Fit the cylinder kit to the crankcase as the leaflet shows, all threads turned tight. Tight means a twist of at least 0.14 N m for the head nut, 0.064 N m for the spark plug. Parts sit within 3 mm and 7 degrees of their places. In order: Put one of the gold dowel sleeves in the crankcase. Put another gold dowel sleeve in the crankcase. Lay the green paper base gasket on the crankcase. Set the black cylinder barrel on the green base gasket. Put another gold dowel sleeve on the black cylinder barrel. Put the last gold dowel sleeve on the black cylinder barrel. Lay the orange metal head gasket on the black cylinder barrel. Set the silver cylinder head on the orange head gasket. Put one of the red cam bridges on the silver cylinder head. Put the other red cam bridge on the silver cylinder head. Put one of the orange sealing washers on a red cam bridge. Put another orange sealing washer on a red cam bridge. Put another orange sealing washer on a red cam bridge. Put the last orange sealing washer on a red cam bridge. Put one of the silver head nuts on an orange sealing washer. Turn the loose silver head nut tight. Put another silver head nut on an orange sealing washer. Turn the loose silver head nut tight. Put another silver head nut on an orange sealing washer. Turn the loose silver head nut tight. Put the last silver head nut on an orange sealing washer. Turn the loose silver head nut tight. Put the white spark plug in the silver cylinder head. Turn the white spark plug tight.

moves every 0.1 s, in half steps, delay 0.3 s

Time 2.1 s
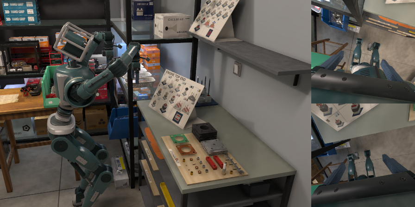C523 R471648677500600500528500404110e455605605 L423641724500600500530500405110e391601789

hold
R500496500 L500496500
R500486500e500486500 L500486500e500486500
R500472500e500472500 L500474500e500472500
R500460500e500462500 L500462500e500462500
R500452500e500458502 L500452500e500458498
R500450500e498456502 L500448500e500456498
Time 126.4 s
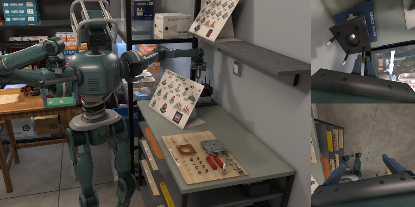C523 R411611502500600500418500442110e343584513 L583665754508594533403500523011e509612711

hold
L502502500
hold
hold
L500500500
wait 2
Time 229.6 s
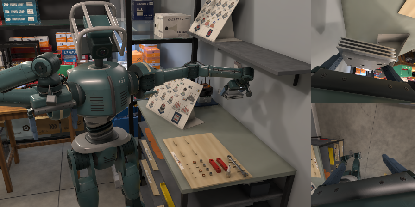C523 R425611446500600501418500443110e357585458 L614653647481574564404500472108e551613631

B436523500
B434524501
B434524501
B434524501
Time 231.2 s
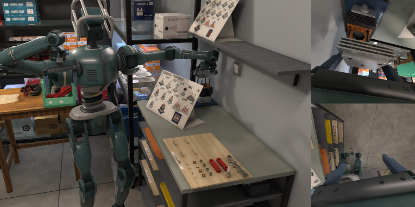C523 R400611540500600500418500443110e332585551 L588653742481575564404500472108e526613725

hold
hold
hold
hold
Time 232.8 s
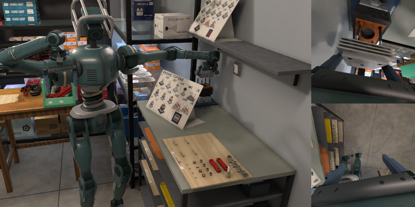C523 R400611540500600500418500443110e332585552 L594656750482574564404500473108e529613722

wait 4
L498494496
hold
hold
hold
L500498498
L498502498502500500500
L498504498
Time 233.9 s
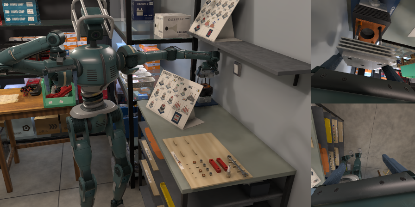C523 R400611540500600500418500443110e332585552 L593656750482574564404500473108e529613722

L498506498
L498506498502498498500
L500504498
L500502498
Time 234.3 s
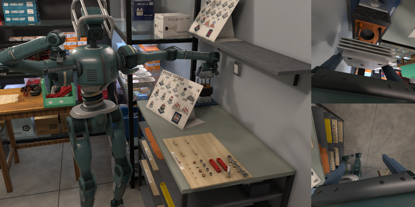C523 R400611540500600500418500443110e332585552 L593658750482574565404500473108e529613722

L500500498
L500502498
L500504498
L500502498
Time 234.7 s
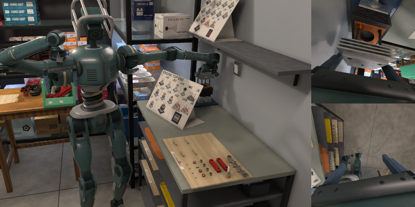C523 R400611540500600500418500443110e332585552 L593659750482574565404501473108e529613721

L500502498
L500502498
L500502498
L500502498
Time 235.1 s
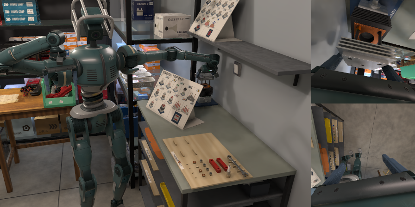C523 R400611540500600500418500443110e332585552 L593661750482574565404501473108e529613721

L500504498
L500508498
L500512498
L502494498
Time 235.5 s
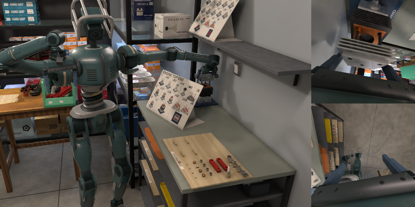C523 R400611540500600500418500443110e332585552 L593662750482574565404501473108e529613721

hold
hold
hold
hold
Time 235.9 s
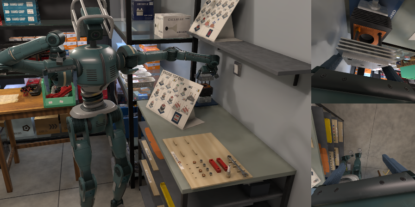C523 R400611540500600500418500443110e332585552 L593662750482574565404501473108e529613721

hold
L500496496
L502496496
L502498498
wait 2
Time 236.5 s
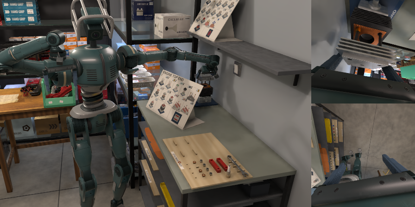C523 R400611540500600500418500443110e332585552 L593662750482574565404501472108e529613721

L500498498
hold
hold
L498498496
hold
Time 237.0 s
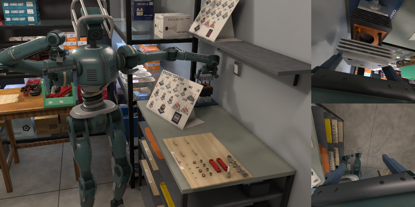C523 R400611540500600500418500443110e332585552 L593662750482574565404501472108e529613721

L500500496
hold
L502500494
hold
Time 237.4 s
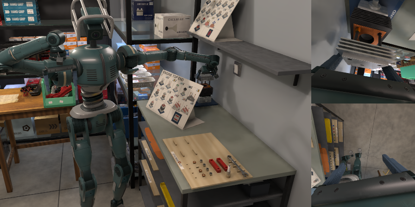C523 R400611540500600500418500443110e332585552 L593662750482574565404501472108e529613721

L502500496
L502502496
hold
hold
hold
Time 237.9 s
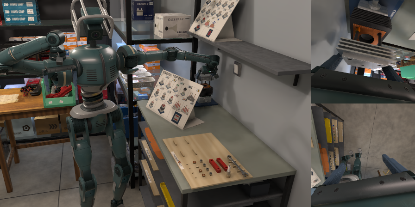C523 R400611540500600500418500443110e332585552 L593662750482574565404501472108e529613721

L502502496
hold
hold
L502500496
L502498496
L502496496
L502494496
L500492496
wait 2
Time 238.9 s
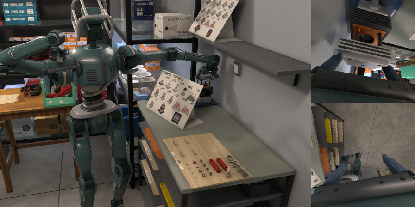C523 R400611540500600500418500443110e332585552 L593662750482574565404501472108e529613721

L500494496
hold
L500496498
hold
L500498498
hold
L498498498
L498498496
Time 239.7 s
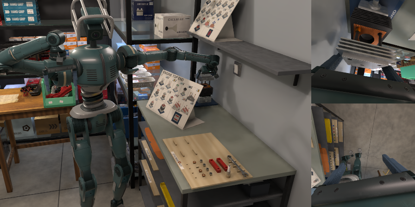C523 R400611540500600500418500443110e332585552 L593662750482574565404501472108e529613721

hold
L500498494
hold
L502500494
hold
L504500496
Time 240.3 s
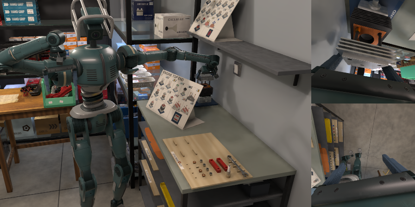C523 R400611540500600500418500443110e332585552 L593662750482574565404501472108e529613721

hold
L504500498
hold
L502502498
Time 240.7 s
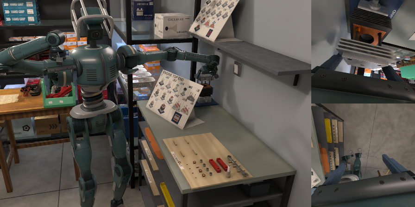C523 R400611540500600500418500443110e332585552 L593662750482574565404500472108e530613720

hold
L500502496
hold
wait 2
L500500496
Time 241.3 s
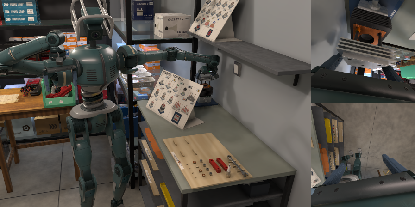C523 R400611540500600500418500443110e332585552 L593662750482574565404501472108e529613721

L500498496
L500496496
L500494496
L500492496
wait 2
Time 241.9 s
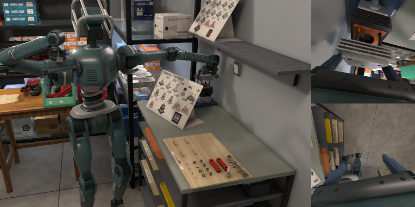C523 R400611540500600500418500443110e332585552 L593662750482574565404501472108e529613721

L500494496
hold
L500496496
L500498498
L498498496
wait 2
L500498494
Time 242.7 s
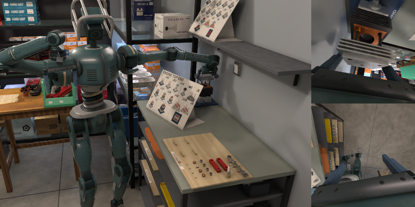C523 R400611540500600500418500443110e332585552 L593662750482574565404501472108e529613721

hold
L502498494
hold
L502500496
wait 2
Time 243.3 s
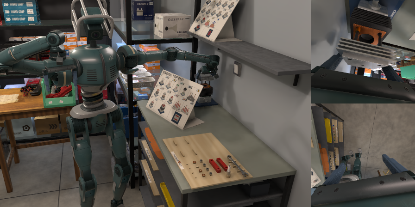C523 R400611540500600500418500443110e332585552 L593662750482574565404501472108e529613721

L502500498
hold
L500500498
L500502498
L500502496
hold
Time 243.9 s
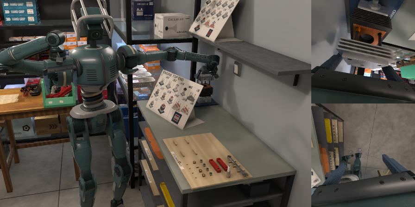C523 R400611540500600500418500443110e332585552 L593662750482574565404501472108e529613721

hold
L500500496
L500498496
L500496496
L500494496
L500492496
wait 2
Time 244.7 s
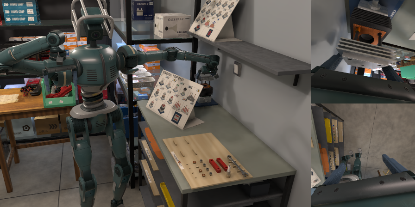C523 R400611540500600500418500443110e332585552 L593662750482574565404501472108e529613721

L500494496
hold
hold
L498492498
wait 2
L498496498
L500500498
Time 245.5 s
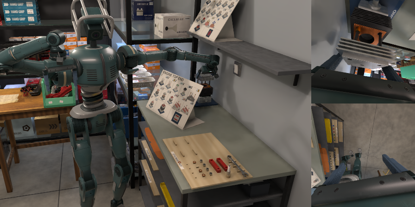C523 R400611540500600500418500443110e332585552 L593662750482574565404501473108e529613721

L500502498
L500500498
L500502498
L500504498
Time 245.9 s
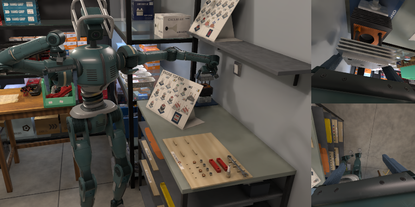C523 R400611540500600500418500443110e332585552 L593662750482574565404501473108e529613721

L500496498
hold
hold
hold
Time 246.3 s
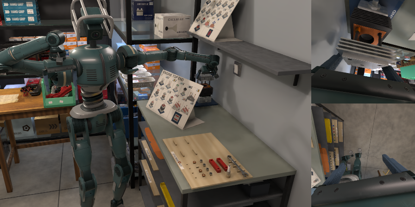C523 R400611540500600500418500443110e332585552 L593662750482574565404501472108e529613721

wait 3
L498494498
L498494500
L498496500
L498498500
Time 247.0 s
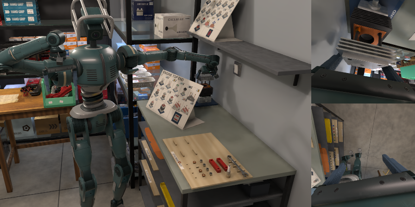C523 R400611540500600500418500443110e332585552 L593662750482574565404501472108e529613721

L498500498
L500500498
L500502498
L498504500
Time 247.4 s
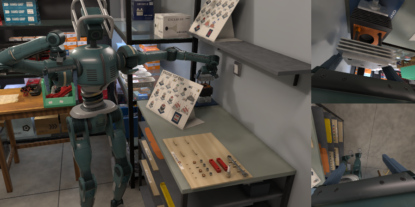C523 R400611540500600500418500443110e332585552 L593663750482574565404501473108e529613722

L498504500
L498504498
L498504498
L498504498
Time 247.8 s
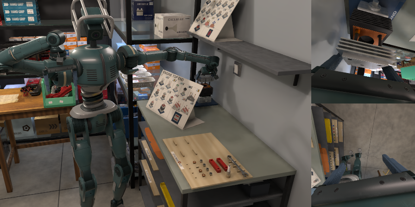C523 R400611540500600500418500443110e332585552 L593665750482574565404501473108e529613721

L500506498
L500506498
L498504498
L498504498
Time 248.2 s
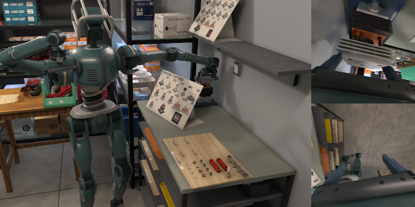C523 R400611540500600500418500443110e332585552 L593667750482574565404501473108e529614721

L498504498
L500504498
L500504498502500500500
L498504498
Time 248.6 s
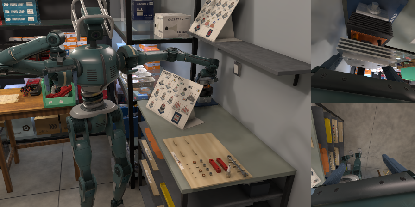C523 R400611540500600500418500443110e332585552 L593669750482574565404501473108e530614720

L498500498
hold
hold
hold
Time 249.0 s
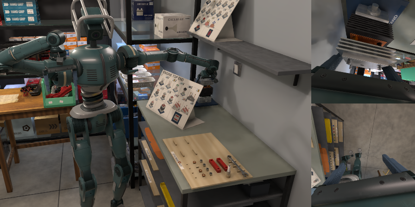C523 R400611540500600500418500443110e332585552 L593671750482574565404501473108e530614720

L500498498
L500500498
L498502498
L498500498
L498500498
L500500498
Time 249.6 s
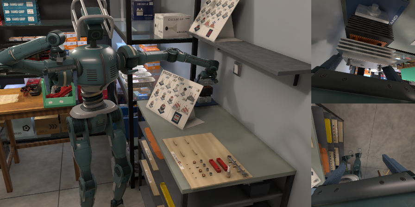C523 R400611540500600500418500443110e332585552 L593672750482574565404501473108e530614719

L500502498
L498502498
L498504498
L500504498
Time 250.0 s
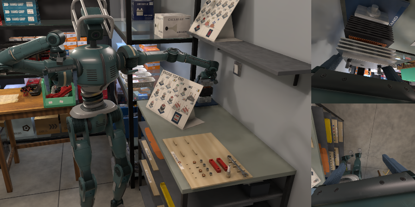C523 R400611540500600500418500443110e332585552 L593673750482574565404501473108e530614719

L500504498
L500506496500502500500
L500496498500500500500
hold
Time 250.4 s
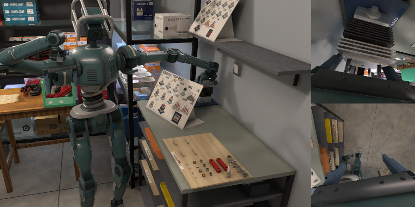C523 R400611540500600500418500443110e332585552 L593674750482573566404501473108e531615718

hold
hold
hold
hold
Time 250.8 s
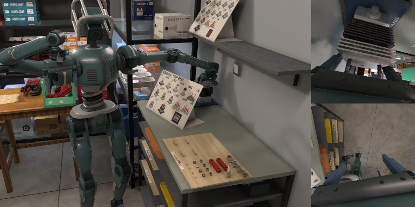C523 R400611540500600500418500443110e332585552 L593675750482573566404501473108e531615718

hold
L498498498498502500500
L498500498
L500502498
L500504498
L500506498
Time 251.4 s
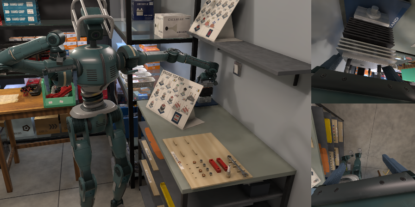C523 R400611540500600500418500443110e332585552 L593675750483573566404501474108e531615719

L500508498
L500508498
hold
L500498498498500500500
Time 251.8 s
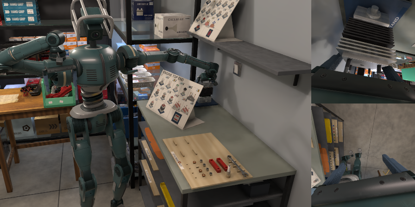C523 R400611540500600500418500443110e332585552 L593675750482572567404501474108e531615718

hold
hold
hold
hold
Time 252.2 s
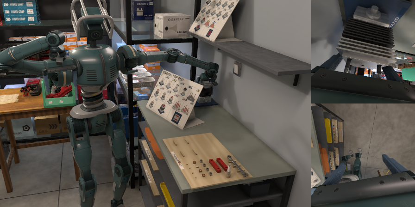C523 R400611540500600500418500443110e332585552 L593675750482572567404501473108e531615718

hold
L500496498500500500500
hold
hold
hold
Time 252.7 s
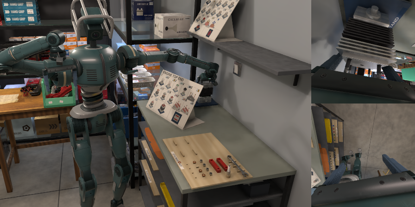C523 R400611540500600500418500443110e332585552 L593675750482572567404501473108e531615718

hold
hold
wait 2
L498498500500500500510
hold
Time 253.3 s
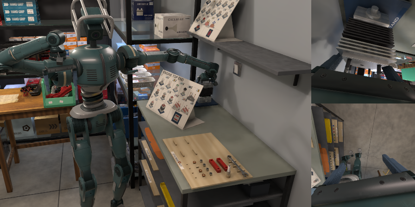C523 R400611540500600500418500443110e332585552 L593675750482572567404501473108e531615718

L500494498
L500476500496500500500
L500454500
L498434500
L499426488498500498460
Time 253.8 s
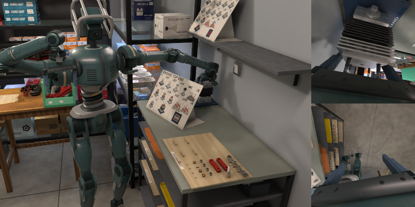C523 R400611540500600500418500443110e332585552 L593674749482572567404501473110e530614719

L499436456495502490460
L504456424493502483460
L509478404493502487460
L515496401493500491460
